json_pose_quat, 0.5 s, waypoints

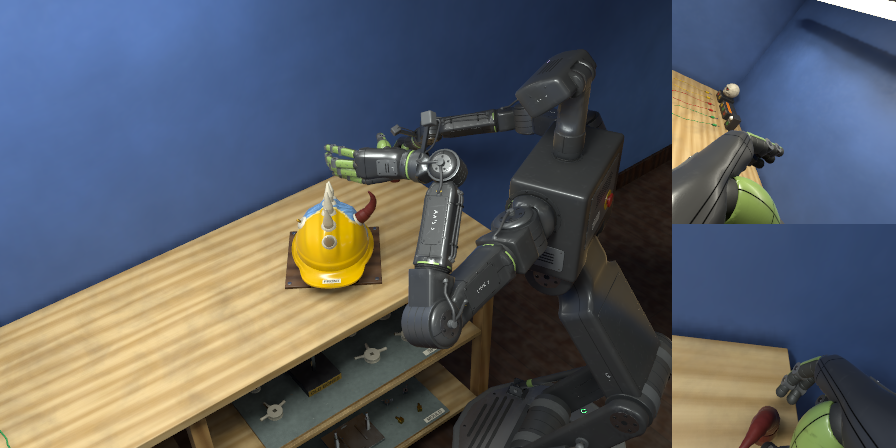R 657 -368 51, 25 23 -94, 68 -73 0, 48, tips 15 15 124, 23 78 125, 6 78 125, -10 40 66, -22 39 60. L 379 301 587, 82 -55 -16, -56 -83 -3, 96, tips 15 12 123, 21 -106 124, 4 -106 125, -13 -107 122, -28 -104 102. Base. Camera -360 1430 1422, 46 -64 -61, -85 -53 -8
{"right": {"position": [0.657, -0.368, 0.051], "rotation": [0.063, -0.916, -0.363, -0.159], "gripper": 0.048, "thumb": [0.015, 0.015, 0.124], "index": [0.023, 0.078, 0.125], "middle": [0.006, 0.078, 0.125], "ring": [-0.010, 0.040, 0.066], "little": [-0.022, 0.039, 0.060]}, "left": {"position": [0.379, 0.301, 0.587], "rotation": [0.178, 0.724, -0.235, 0.623], "gripper": 0.096, "thumb": [0.015, 0.012, 0.123], "index": [0.021, -0.106, 0.124], "middle": [0.004, -0.106, 0.125], "ring": [-0.013, -0.107, 0.122], "little": [-0.028, -0.104, 0.102]}, "base": [0.000, 0.000, 0.000]}

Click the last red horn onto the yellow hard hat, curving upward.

{"right": {"position": [0.664, -0.360, 0.029], "rotation": [0.063, -0.916, -0.362, -0.159], "gripper": 0.038, "thumb": [0.015, 0.021, 0.124], "index": [0.023, 0.072, 0.125], "middle": [0.006, 0.073, 0.125], "ring": [-0.010, 0.040, 0.065], "little": [-0.021, 0.039, 0.060]}, "left": {"rotation": [0.178, 0.724, -0.235, 0.624]}}
